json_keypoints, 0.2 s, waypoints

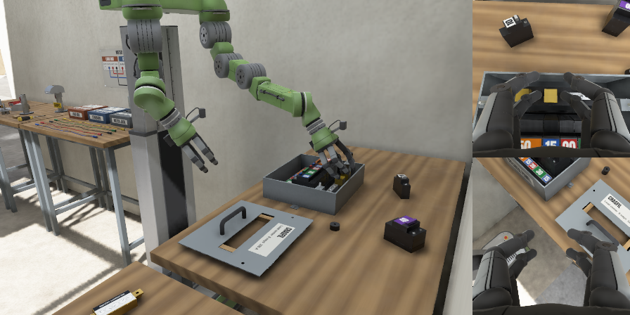R 454 -336 152, 38 42 -82, 75 -67 0, 51, tips 19 -34 147, 18 34 147, -18 34 147, -18 -34 147. L 766 -38 84, 61 0 -79, 0 -100 0, 37, tips 19 26 146, 18 -27 147, -18 -24 147, -18 24 147. Base. Camera 1090 -1061 485, -56 76 -32, 81 58 -4
{"right": {"points": [408.3, -386.9, 251.1, 426.9, -312.5, 152.2, 480.2, -360.0, 152.2], "thumb": [18.6, -33.8, 146.6], "index": [18.4, 33.6, 146.9], "middle": [-18.4, 33.5, 146.9], "ring": [-18.4, -33.8, 146.6]}, "left": {"points": [692.5, -38.0, 178.5, 766.3, -66.2, 83.8, 766.1, -9.4, 83.8], "thumb": [18.6, 26.3, 146.3], "index": [18.4, -26.5, 147.2], "middle": [-18.4, -24.1, 146.9], "ring": [-18.4, 24.3, 146.9]}, "base": [0.0, 0.0, 0.000]}

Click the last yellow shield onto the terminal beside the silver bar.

{"right": {"points": [409.3, -387.0, 251.0, 427.4, -312.7, 151.8, 480.9, -360.1, 151.8], "thumb": [18.5, -33.9, 146.6], "index": [18.4, 33.7, 146.8], "middle": [-18.4, 33.9, 147.2], "ring": [-18.4, -34.2, 146.6]}, "left": {"points": [691.9, -37.5, 178.2, 766.0, -64.1, 83.8, 765.8, -11.1, 83.7], "thumb": [18.6, 25.2, 146.2], "index": [18.4, -25.7, 146.9], "middle": [-18.4, -24.7, 147.0], "ring": [-18.4, 24.0, 146.7]}}
